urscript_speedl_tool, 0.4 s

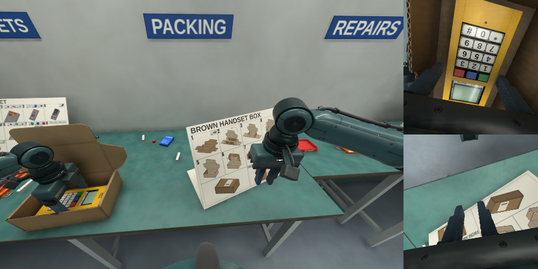R 182 333 249, 0 100 1, -100 0 -2, 24. L -447 454 264, 0 100 1, -17 -1 99, 91. Base. Camera 499, 0 57 82, 100 0 0

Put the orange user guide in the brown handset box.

speedl(in_tool([0.000, 0.000, 0.000, 0.00, 0.00, 0.00]), a=5) # right
rq_move(200) # right
speedl(in_tool([-0.009, -0.090, -0.173, 0.00, 0.00, 0.00]), a=5) # left
rq_move(24) # left
set_base([0.000, 0.000, 0.000])
